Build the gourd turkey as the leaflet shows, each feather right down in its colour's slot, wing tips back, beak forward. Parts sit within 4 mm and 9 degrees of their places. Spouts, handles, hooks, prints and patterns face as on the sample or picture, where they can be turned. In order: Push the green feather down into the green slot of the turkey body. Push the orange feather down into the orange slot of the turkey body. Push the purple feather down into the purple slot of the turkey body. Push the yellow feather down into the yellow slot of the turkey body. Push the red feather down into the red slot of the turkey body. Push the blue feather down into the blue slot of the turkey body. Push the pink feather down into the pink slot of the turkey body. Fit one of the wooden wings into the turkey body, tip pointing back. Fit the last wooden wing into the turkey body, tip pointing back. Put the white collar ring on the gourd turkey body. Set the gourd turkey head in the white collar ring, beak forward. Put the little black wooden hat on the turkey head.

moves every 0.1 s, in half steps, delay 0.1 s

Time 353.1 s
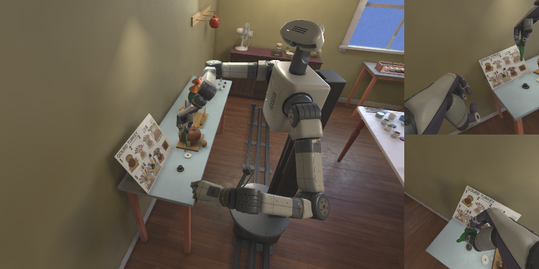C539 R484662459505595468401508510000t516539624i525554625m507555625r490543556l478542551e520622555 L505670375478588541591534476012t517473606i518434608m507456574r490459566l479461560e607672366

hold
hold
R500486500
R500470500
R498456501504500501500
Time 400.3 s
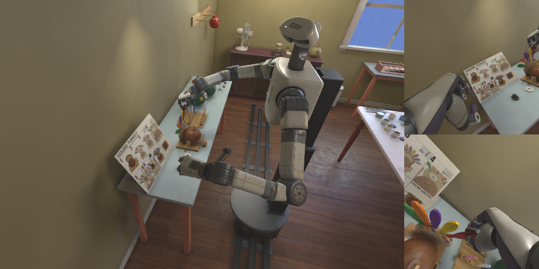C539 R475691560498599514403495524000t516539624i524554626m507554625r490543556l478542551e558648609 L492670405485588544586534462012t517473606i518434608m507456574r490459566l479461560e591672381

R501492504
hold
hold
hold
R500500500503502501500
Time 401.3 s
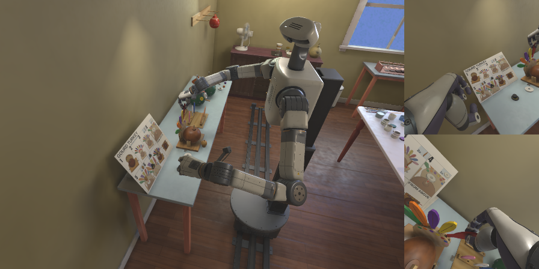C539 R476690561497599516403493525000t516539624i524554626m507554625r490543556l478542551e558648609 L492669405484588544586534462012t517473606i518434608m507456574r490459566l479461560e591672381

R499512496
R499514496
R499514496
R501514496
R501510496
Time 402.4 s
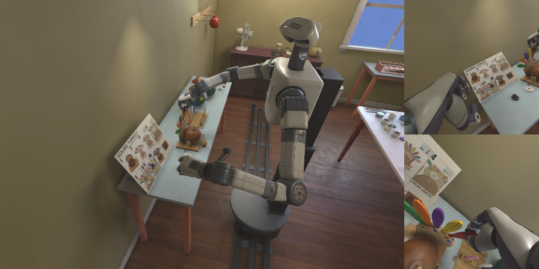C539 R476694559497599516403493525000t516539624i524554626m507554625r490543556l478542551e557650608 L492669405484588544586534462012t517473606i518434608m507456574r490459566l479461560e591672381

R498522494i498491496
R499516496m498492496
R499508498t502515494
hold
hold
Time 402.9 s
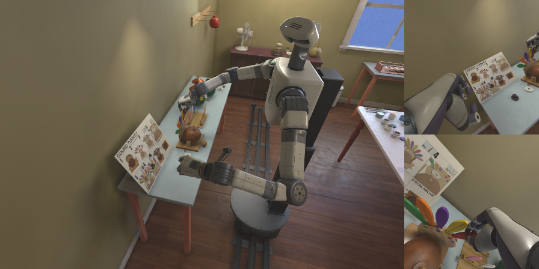C539 R475697558497599516403493525000t515539624i524554625m505553625r490543556l478542551e557650607 L492669405484588544586534462012t517473606i518434608m507456574r490459566l479461560e591672381

hold
R500504500t502508498i499496499m500497499
R500502500t501500500i500501500m500500501
Rt500498500i500502500m500502500
R500502500t500496500i500504500m500504500
R500500500t500490500i501510500m500512500r500499502l500499501
R501496502t500490500i500510500m500511500r501497503l501498505
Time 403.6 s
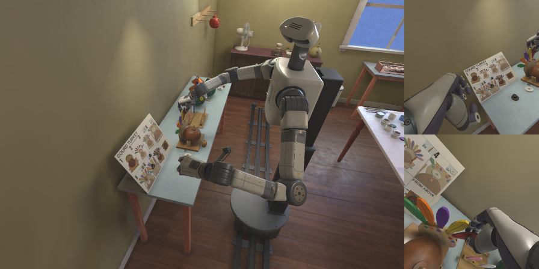C539 R475697558497599516403493525006t515535624i524557625m505556626r490543556l478542551e557650606 L492669405485588544586534462012t517473606i518434608m507456574r490459566l479461560e591672381

R502482506t500494500i500507500m501507499r500498506l500499503
R502466514t500499500r500499504l501498505
R504448526504500499500m501500500r500500503l500500503
R509446541506500498500r500500502
R516470566509500495500r500500502l500500502
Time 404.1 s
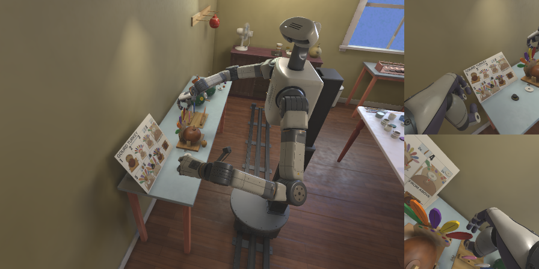C539 R476690561497599517403493525022t515528624i524565625m506565625r490540562l478540557e557648608 L492669405485588544586534462012t517473606i518434608m507456574r490459566l479461560e591672381

R520502592513500494500r500500502e538478547
R523530608517500493500r500500502
R523542610517500493500r500500502l501500501
R524548606515500493500r500500502
R523548608515500493500
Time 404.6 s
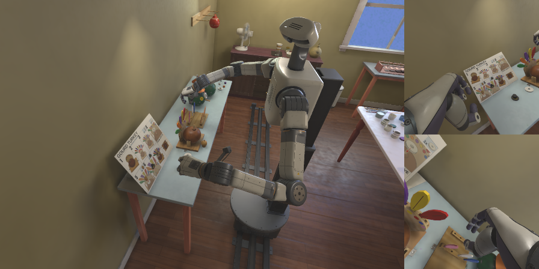C539 R481693584502596528403495524022t515528624i524565625m507565625r490540565l478540559e566644618 L492669405484588544586534462012t517473606i518434608m507456574r490459566l479461560e591672381

R523548608517500493500l500499501
R522546606517500493500e540490527
R524548606515500493500
R522548606515500493500
R524550606515500493500
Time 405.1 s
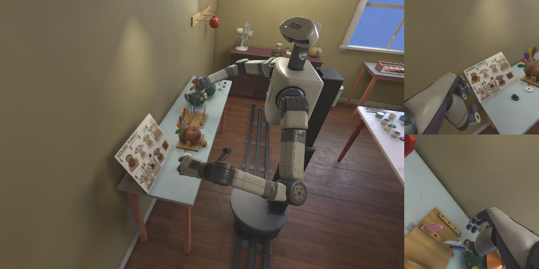C539 R486704610507592539403498523022t515528624i524565625m507565625r490540566l478539560e576643626 L492669405484588544586534462012t517473606i518434608m507456574r490459566l479461560e591672381

R521552602515502493500
R520562584515502493500
R513570561513500494500
R508572531e492520488
R502564512504500499500t500504500i500496500m500495500
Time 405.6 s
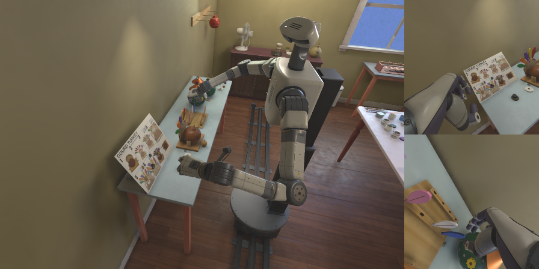C539 R490718630513586549403501524022t515528624i524565625m507565625r490540566l478539560e581645627 L492669405484588544586534462012t517473606i518434608m507456574r490459566l479461560e591672381

R500552500t501504499i499498499m500497499l501500499
R499544498t500504500i500496500m500496500l501500500
R500524500t501504499i500498499m500498499l500500499
Rt500501501i500498501m500499501l500500501
R500500500t500503499i500499499m500498499l500501500
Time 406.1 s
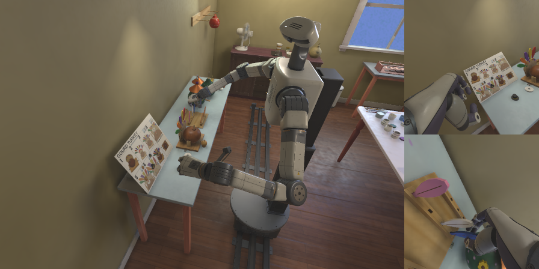C539 R491728630513586550403501524013t515533624i524561625m506561625r490540566l479539559e579650624 L492669405485588544586534462012t517473606i518434608m507456574r490459566l479461560e591672381

Rt500498500i500501500m500501500
Rt500499500i500500501m500501500
Rt500502501i500498501m500496501
Rt500502500i500496500m500496500l500499500
Rt500504500i500493499m500495500
Rt500504500i500494500m500494500
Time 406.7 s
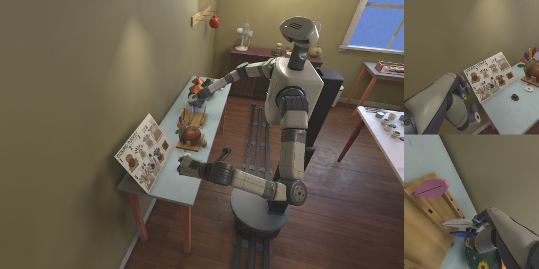C539 R491728630513586550403500524008t515535624i524558625m507557625r490540566l479539559e579650624 L492669405485588544586534462012t517473606i518434608m507456574r490459566l479461560e591672381

Ri500495500
Rt500501500i500495500m500495500
Rt500505498i499498499m499498498
Rt501512496i499496498m499496497r500500497l501501498
Rt502517494i498495497m499495496
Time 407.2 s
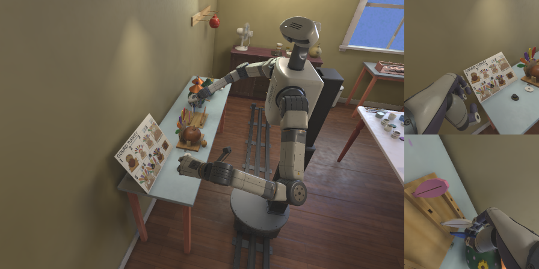C539 R491728630513586550403500524002t515536624i524553626m506553626r490540566l478539559e579650624 L492669405484588544586534462012t517473606i518434608m507456574r490459566l479461560e591672381

Ri498494497r500500497l501501497
R500492500i498492497m500493497r500500497
R500478500t501514495l500500498
R501462502r500500497l500500498
R500452500498500501500
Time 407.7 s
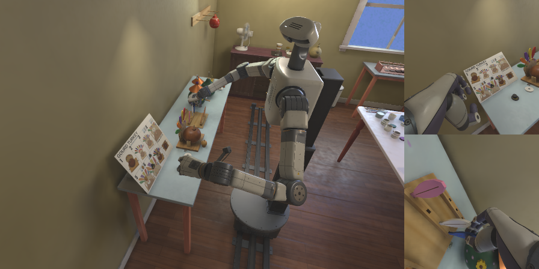C539 R491726631513586550403500524000t515538624i524554625m507553625r490540561l479540556e580649625 L492669405485588544586534462012t517473606i518434608m507456574r490459566l479461560e591672381

R500436500494500502500r500501497l500501498
R501414502489500504500
R499396496483500505500r500501497l500501498e524448530
R498388486479500506500
R493394463473500508500m499493496r500501498l500501498
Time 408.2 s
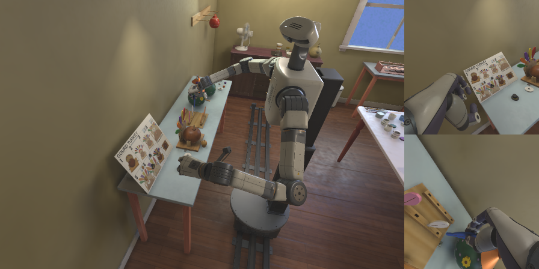C539 R490707630510590543403499524000t515538624i524554625m507553625r490541558l478541553e584641630 L492669405485588544586534462012t517473606i518434608m507456574r490459566l479461560e591672381

R487412437469500508500
R481440412467500508500
R476466396467500508500r499501499
R476488388467500508500
R476500388467502508500e472516484
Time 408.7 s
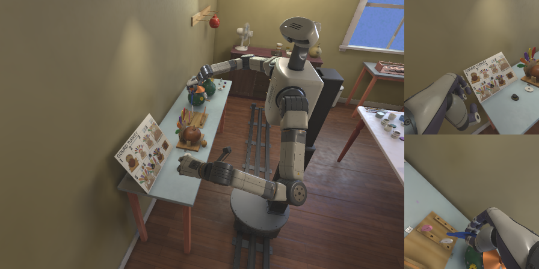C539 R487692614504597522403499524000t515538624i524554625m506553625r490542556l478542551e585636632 L492669405484588544586534462012t517473606i518434608m507456574r490459566l479461560e591672381

R477504386469502509500e469518480
R476504388469502509500e468520478
R478506389469500509500
R477508398471500509500
R483514417479500506500
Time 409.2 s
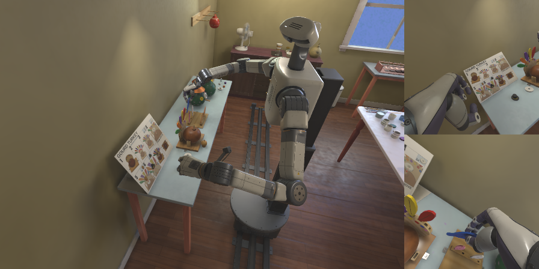C539 R481692584497600494403498525000t515538624i524554625m506553625r490543556l478542551e577641627 L492669405485588544586534462012t517473606i518434608m507456574r490459566l479461560e591672381

R487520443487500504500
R493518471
R498512486
hold
hold
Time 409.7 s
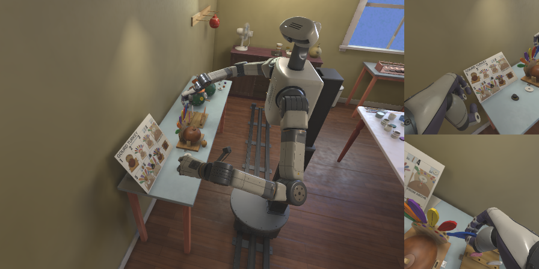C539 R479696573494599486403498526000t515538624i524554625m506553625r490543556l478542551e573646623 L492669405485588544586534462012t517473606i518434608m507456574r490459566l479461560e591672381

hold
R498500501497496503500
R496502501495492504500
R497504499
R499504496
R498506494
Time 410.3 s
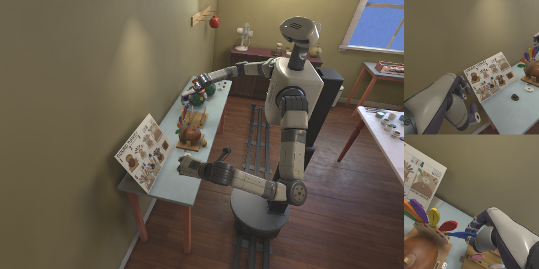C539 R478696573493598483403497522000t515538624i524554625m506553625r490543556l478542551e574646623 L492669405484588544586534462012t517473606i518434608m507456574r490459566l479461560e591672381

R498508494
R498510492
R500512492
R497512490
R497512490
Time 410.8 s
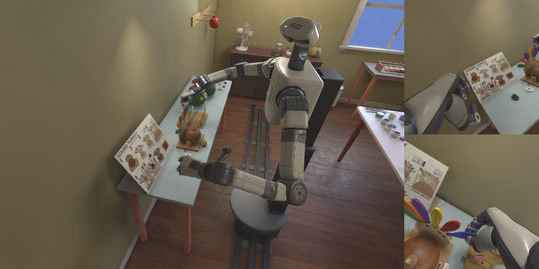C539 R478698571493598483403497522000t515538624i524554625m506553625r490543556l478542551e574647622 L492669405484588544586534462012t517473606i518434608m507456574r490459566l479461560e591672381

hold
hold
hold
R501506496
R499512490
R498518486
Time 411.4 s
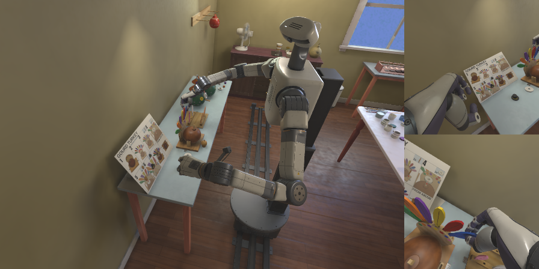C539 R478700570493598483403497522000t515538624i524554625m506553625r490543556l478542551e573648621 L492669405485588544586534462012t517473606i518434608m507456574r490459566l479461560e591672381

R498516486
R499512490
hold
hold
hold
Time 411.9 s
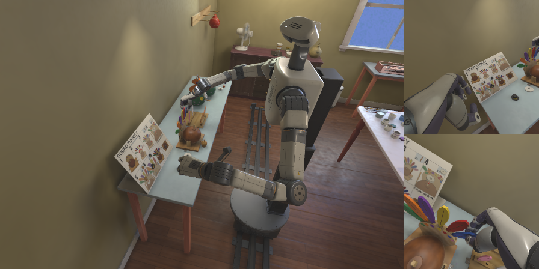C539 R477702568493598483403497522000t515538624i523553625m506553625r490543556l478542551e572650620 L492669405484588544586534462012t517473606i518434608m507456574r490459566l479461560e591672381

R499504498t501511496i499494498m499495498
R500502500t500504499i500498499m500498499
Rt500499500i500501500m500501500
R500500500t500497500i500503500m500503500
R500500500t500495500i500505500m500505500
R501496502t500490500i501512500m500512500r500500503l501498503
R502484514t500493500i500510500m500510500r500499503l500499503e504484511
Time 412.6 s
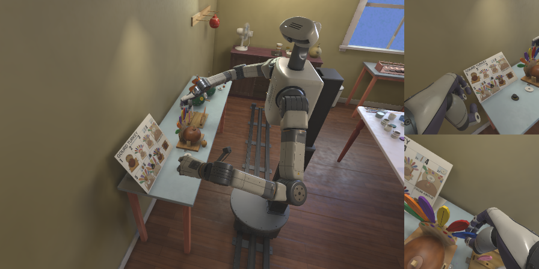C539 R477702568493598483403497522008t515534624i524557625m506557625r490543556l478542551e572650620 L492669405485588544586534462012t517473606i518434608m507456574r490459566l479461560e591672381

R506470527502500499500i500506500m500506500r500498507l501498505
R510462545508500498500r500500504l500499503
R513468557517500495500r500499503l500500502
R512498567529502491500r500500502l500500502
R512536574536502489500r500500502
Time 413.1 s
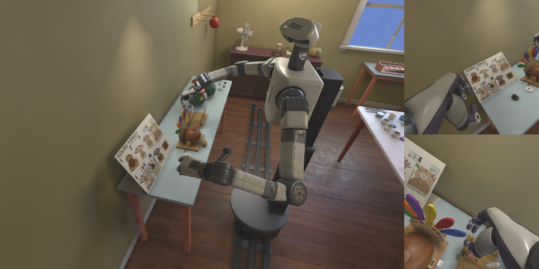C539 R479696577495599490403497522022t515528624i524565625m506565625r490541562l478540556e574645624 L492669405484588544586534462012t517473606i518434608m507456574r490459566l479461560e591672380

R510568574540502488500r500500502
R510582572542502487500r500500502l501500501
R508590558540502488500l501500501e483520480
R505594544534502489500r500500502e480524475
R504586526523500493500r500499501l500500501
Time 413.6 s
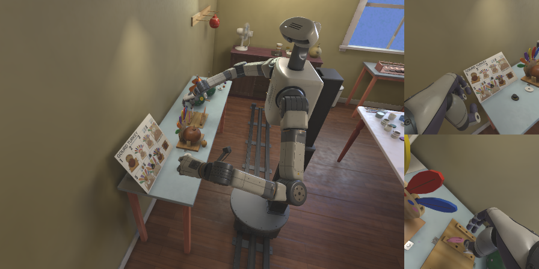C539 R482712594505597522403500523022t515528624i524565625m506565625r490541565l479540559e573647622 L492669405484588544586534462012t517473606i518434608m507456574r490459566l479461560e591672380

R502574512513500496500t500504500i500495500m500496500
R501556502
R499546498m500496500
R502528499t501502500m500499500
Rt501507499i499497499m500497499r500501498l501500499
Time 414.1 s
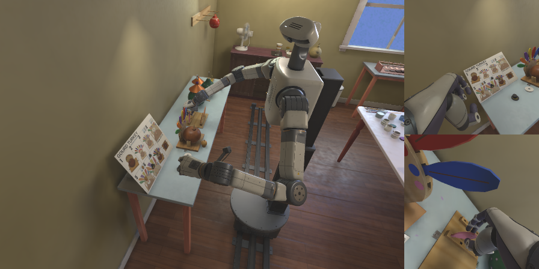C539 R482727597508595530403500524014t515532624i524561625m506561625r490540566l478540559e571653617 L492669405485588544586534462012t517473606i518434608m507456574r490459566l479461560e591672381

Rt500501500i500499500m500499500r500501500l501499500
Rt501506498i499497499m500496499r500500499l501500499
Rt500497501i500502501m500501501r500500501l500500501
Rt500502501i500496501m500496501
Rr500500501
Rt500504501i500494500m500495500
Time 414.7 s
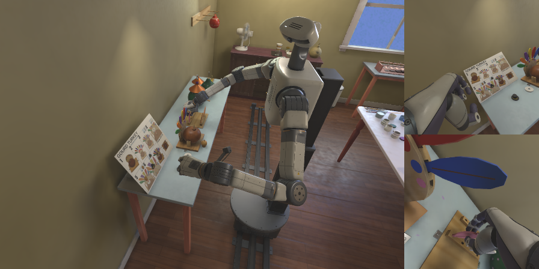C539 R482728597507595530403500524010t515535624i523559626m506559625r490540566l479539559e571654617 L492669405485588544586534462012t517473606i518434608m507456574r490459566l479461560e591672381

Rt500505500i500493499m500494499
Rt500502499i500496499m500497499
Rt500507497i499496498m500497498r500500499l500500499
Rt501514495i498495497m499496497r500500497l500500497
Rt502518494i498493497m499494497l501500497
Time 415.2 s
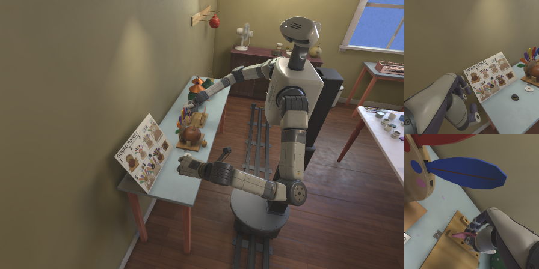C539 R482728597507595530403500524002t515536625i524553626m506554625r490540566l479539560e571654617 L492669405484588544586534462012t517473606i518434608m507456574r490459566l479461560e591672381

R500492500t502516494r500500497
R500478500r500500497l501501498
R498464501496500501500i498491497l501500498
R501458502492500502500r500500497l500500498
R501458502483500505500r500500497l500500498
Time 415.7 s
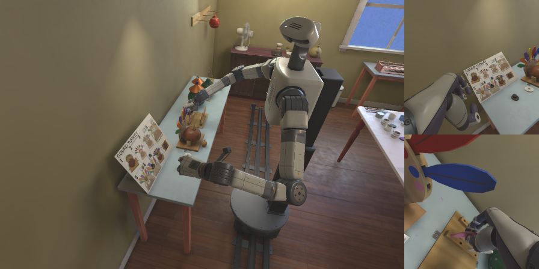C539 R482725597507595530403500523000t515539624i524554626m506554625r490540561l479540555e571652618 L492669405485588544586534462012t517473606i518434608m507456574r490459566l479461560e591672381

R503458501471500507500
R502462499463500509500r500501497l500501498
R501466497459502510500e535476531
R501472491460502512500
R500476487460502512500r500501499l500501498
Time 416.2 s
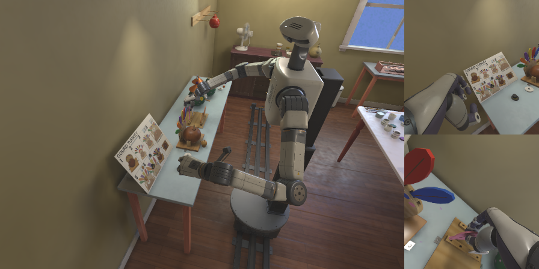C539 R483716596501600507403500524000t515539624i524554626m506554625r490541558l478541553e578648624 L492669405484588544586534462012t517473606i518434608m507456574r490459566l479461560e591672381

R502480485457500511500
R500480487459500510500
R500480487459500510500r499501499
R500482485460500512500
R500484485460500512500
